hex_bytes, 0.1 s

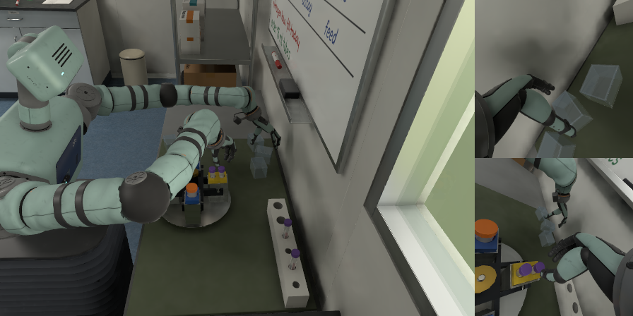R -20 614 783, -1 100 2, 65 -1 76, 26, tips 13 19 105, 18 59 106, 3 57 105. L 131 713 1018, 0 100 0, -97 0 24, 80, tips 12 7 104, 18 -86 105, 3 -85 105. Base. Camera 801, 2 61 79, 100 -4 0

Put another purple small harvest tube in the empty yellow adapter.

7FC802801800800800A5280080080080080080080080080080080080080080080003F800800800800800800800800800800800800
